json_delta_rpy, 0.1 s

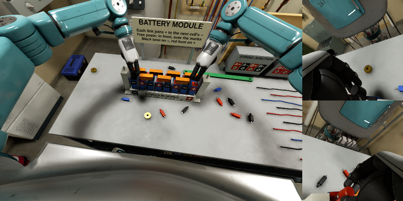R 484 -144 166, -1 0 -100, -78 62 1, 13, tips 15 32 124, 23 60 125, 5 60 125. L 473 139 165, 0 -1 -100, 79 62 -1, 13, tips 15 -33 124, 24 -61 125, 6 -61 125. Base. Camera 118 9 539, 51 7 -86, 14 -99 0

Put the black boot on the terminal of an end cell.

{"right": {"grip": 0.00}, "left": {"position": {"x": 0.8, "y": 0.7, "z": 0.1}, "grip": 0.00}}
